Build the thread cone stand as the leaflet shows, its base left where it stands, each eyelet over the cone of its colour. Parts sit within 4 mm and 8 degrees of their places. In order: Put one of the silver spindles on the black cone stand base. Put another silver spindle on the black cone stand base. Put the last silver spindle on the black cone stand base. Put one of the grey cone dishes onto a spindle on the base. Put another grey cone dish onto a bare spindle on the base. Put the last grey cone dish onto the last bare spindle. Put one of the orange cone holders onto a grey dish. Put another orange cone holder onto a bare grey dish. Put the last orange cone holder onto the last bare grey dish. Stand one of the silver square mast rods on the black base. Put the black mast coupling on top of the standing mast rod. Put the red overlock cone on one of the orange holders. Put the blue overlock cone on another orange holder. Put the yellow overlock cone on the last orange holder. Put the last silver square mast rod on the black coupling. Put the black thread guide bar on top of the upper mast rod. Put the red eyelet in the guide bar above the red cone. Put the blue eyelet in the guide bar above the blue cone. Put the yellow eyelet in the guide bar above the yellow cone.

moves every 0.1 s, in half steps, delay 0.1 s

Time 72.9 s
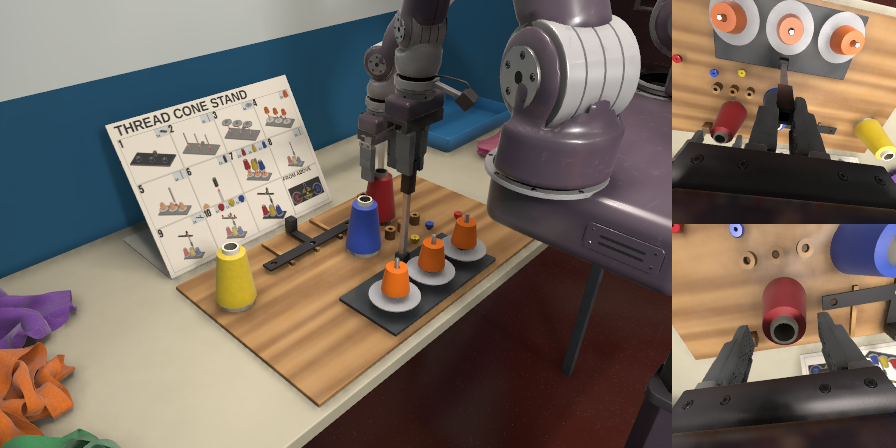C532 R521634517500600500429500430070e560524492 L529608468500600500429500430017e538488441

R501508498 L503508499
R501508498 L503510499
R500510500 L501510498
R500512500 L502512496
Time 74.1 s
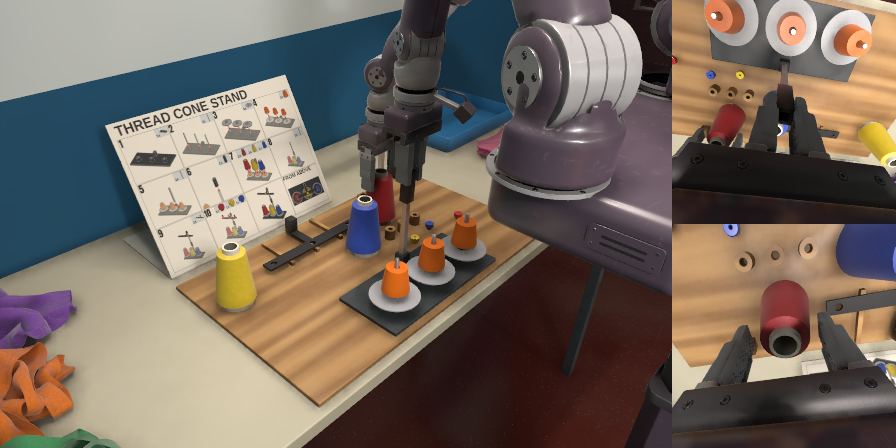C532 R521639517500600500429500430070e559529493 L528613469500600500429500430017e537492445

L503522495
L502522496
L502524496
L500520496
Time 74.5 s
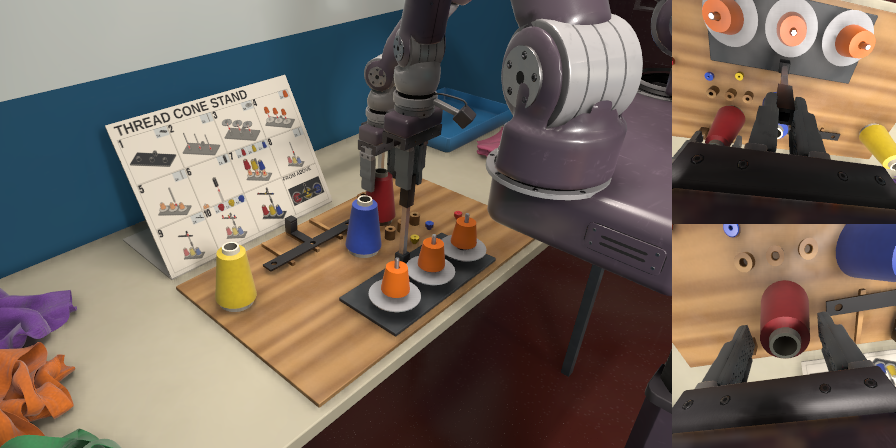C532 R522639517500600500429500430070e559529493 L529615469500600500429500430017e537493446

L500500500
L501500498
hold
hold
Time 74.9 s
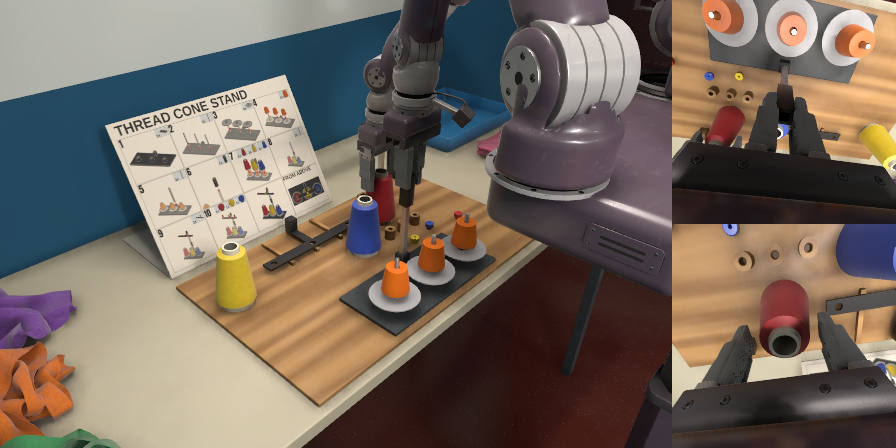C532 R521639517500600500429500430070e559529493 L528615469500600500429500430017e537493445

hold
L502500496
R501500498500500500476 L502500496500500500540
L502500496500498500540
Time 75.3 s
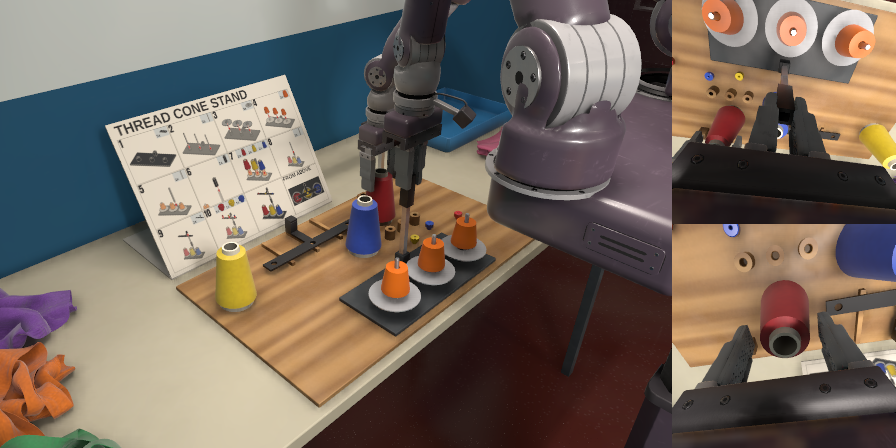C532 R521639517500600500429500430065e559529492 L529615469500600500429500430026e537493445

L502500496500498500540
L502498496500500500514
hold
R501498498500500500494
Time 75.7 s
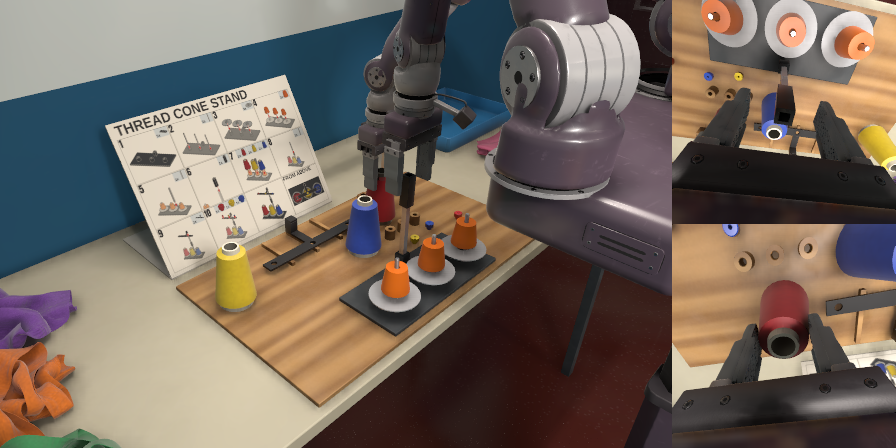C532 R521639517500600500429500430052e559529492 L529615468500600500429500430070e537493445

R501496498
R501478498 L500480500
R501452498 L496456498
R496422491 L474448489
R489400481 L442456478
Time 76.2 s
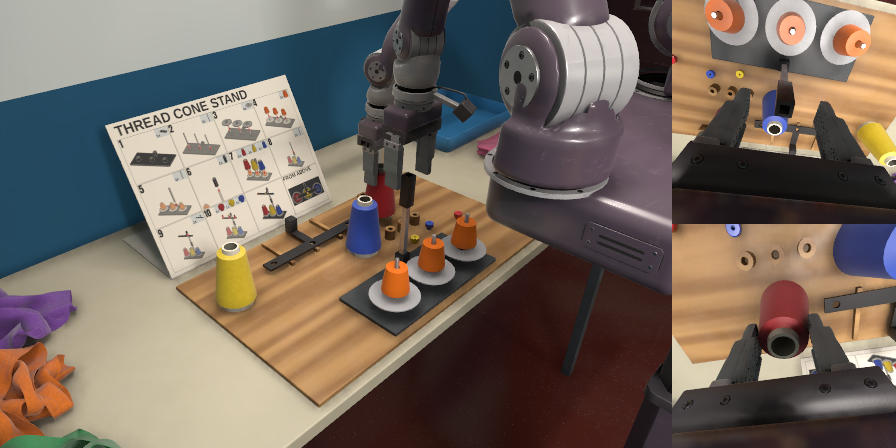C532 R521635517500600500429500430052e560525492 L528611468500600500429500430070e537489443

R478398467 L416478472
R469402454 L400500468
R463418435 L393516467500500500500
R460434418 L393522464500500500500
